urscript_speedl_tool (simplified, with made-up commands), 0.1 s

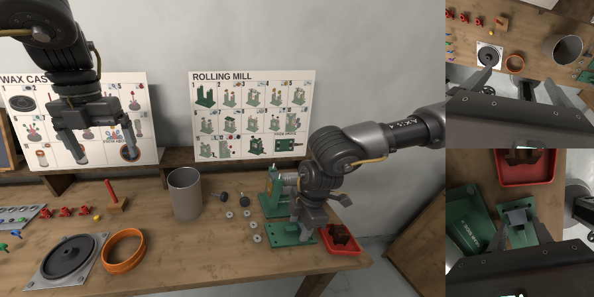R 230 467 307, 0 100 0, 9 0 -100, 52. L -268 206 322, 0 100 0, 100 0 10, 110. Base. Camera 498, 0 52 85, 100 0 0

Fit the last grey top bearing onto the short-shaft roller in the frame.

right: speedl(in_tool([0.001, -0.001, 0.003, 0.00, 0.00, 0.00]), a=5)
right: rq_move(227)
left: speedl(in_tool([0.000, 0.000, 0.000, 0.00, 0.00, 0.00]), a=5)
left: rq_move(0)
set_base([0.000, 0.000, 0.00])
